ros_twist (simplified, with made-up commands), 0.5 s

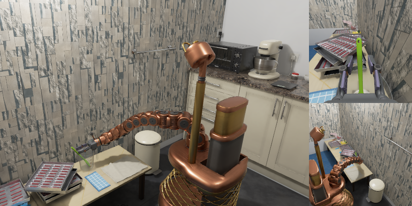R 689 569 175, 18 97 -18, 98 -18 3, 41. Camera -800 1289 1196, 66 -66 -37, -69 -72 5

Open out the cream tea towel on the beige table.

twist: {linear: {x: -0.034, y: -0.109, z: 0.039}, angular: {x: -0.09, y: -0.13, z: 0.13}}
gripper: {position: 0.041}
